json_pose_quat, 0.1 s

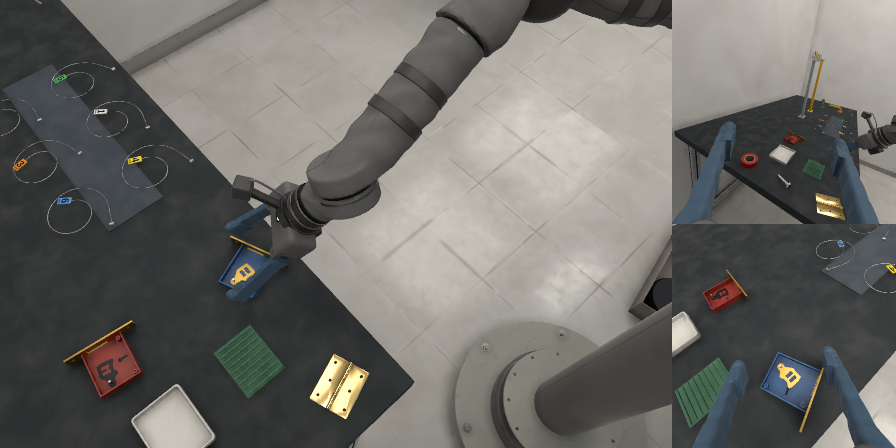R 772 0 64, 63 16 -76, 25 -97 0, 100. L 506 362 273, 97 -24 -7, -24 -97 -1, 124. Camera 582 325 799, 6 -48 -87, -99 -12 0
{"right": {"position": [0.772, 0.000, 0.064], "rotation": [0.042, -0.930, -0.117, -0.347], "gripper": 0.100}, "left": {"position": [0.506, 0.362, 0.273], "rotation": [0.081, 0.725, -0.093, 0.677], "gripper": 0.124}}

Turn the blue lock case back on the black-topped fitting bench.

{"right": {"position": [0.770, -0.003, 0.064], "rotation": [0.003, -0.936, -0.017, -0.350]}}
